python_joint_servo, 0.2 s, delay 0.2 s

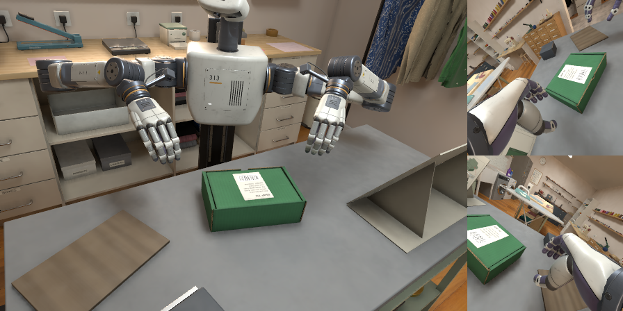R joints 97 65 -78 117 77 -50 36, 563 -176 165, 27 29 -92, 84 40 37, 50, tips 15 14 125, 21 79 125, 4 79 125, -13 80 121, -28 82 110. L joints 90 65 -62 121 85 -74 35, 495 199 162, 7 -14 -99, -90 42 -13, 55, tips 15 -12 125, 21 -82 126, 4 -82 125, -13 -82 121, -27 -84 109. Torso joints 554. Base. Camera 1174 -130 562, -83 15 -54, 11 99 10
right.servo_j([1.687, 1.129, -1.359, 2.038, 1.350, -0.866, 0.623])
right.gripper.move(0.050)
right.move_thumb(0.015, 0.014, 0.125)
right.move_index(0.021, 0.079, 0.125)
right.move_middle(0.004, 0.079, 0.125)
right.move_ring(-0.013, 0.080, 0.121)
right.move_little(-0.028, 0.082, 0.110)
left.servo_j([1.577, 1.131, -1.081, 2.117, 1.489, -1.292, 0.611])
left.gripper.move(0.055)
left.move_thumb(0.015, -0.012, 0.125)
left.move_index(0.021, -0.082, 0.126)
left.move_middle(0.004, -0.082, 0.125)
left.move_ring(-0.013, -0.082, 0.121)
left.move_little(-0.027, -0.084, 0.109)
torso.move(0.554)
base.move(0.000, 0.000, 0.000)

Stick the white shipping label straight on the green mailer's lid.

right.servo_j([1.686, 1.129, -1.359, 2.037, 1.351, -0.865, 0.622])
right.move_ring(-0.012, 0.080, 0.121)
right.move_little(-0.028, 0.081, 0.110)
left.servo_j([1.564, 1.228, -1.048, 2.141, 1.475, -1.264, 0.671])
left.move_thumb(0.015, -0.011, 0.125)
